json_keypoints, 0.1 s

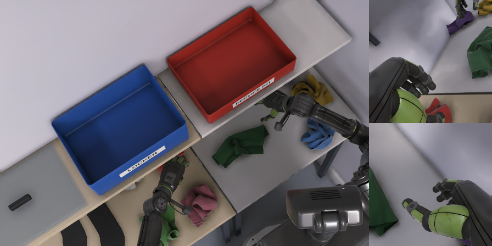R 493 -226 102, 0 0 -100, 97 25 0, 45, tips 62 53 112, 24 116 118, 4 110 128, -15 96 124, -31 84 108. L 494 175 106, 24 -35 -91, -52 75 -42, 38, tips 15 -20 124, 20 -73 126, 4 -73 125, -12 -73 122, -27 -76 109. Base. Camera -57 321 1932, 36 -13 -92, -55 -83 -10
{"right": {"points": [492.3, -225.1, 222.0, 461.2, -233.6, 101.9, 524.2, -217.5, 102.0], "thumb": [61.7, 53.2, 112.2], "index": [24.2, 116.0, 118.2], "middle": [3.8, 110.3, 128.3], "ring": [-14.5, 96.4, 123.6], "little": [-31.2, 84.2, 108.3]}, "left": {"points": [464.8, 216.4, 215.0, 478.8, 196.4, 94.0, 508.6, 153.4, 118.4], "thumb": [15.3, -20.2, 124.2], "index": [20.5, -72.7, 125.5], "middle": [4.0, -73.1, 125.5], "ring": [-12.5, -73.1, 122.0], "little": [-27.3, -75.5, 109.1]}, "base": [0.0, 0.0, 0.000]}

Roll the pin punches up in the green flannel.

{"right": {"points": [492.4, -225.3, 221.9, 470.4, -231.4, 101.9, 515.1, -219.9, 102.0], "thumb": [54.3, 104.5, 73.1], "index": [26.6, 140.8, 99.8], "middle": [4.3, 147.9, 107.3], "ring": [-16.7, 138.7, 103.9], "little": [-39.3, 120.3, 88.3]}, "left": {"points": [465.0, 216.7, 214.8, 478.8, 196.8, 93.8, 508.9, 153.4, 118.4], "thumb": [14.7, -19.2, 124.4], "index": [20.5, -72.8, 125.5], "middle": [4.1, -73.4, 125.4], "ring": [-12.4, -73.2, 122.0], "little": [-27.0, -75.8, 109.0]}, "base": [0.0, -0.1, 0.000]}
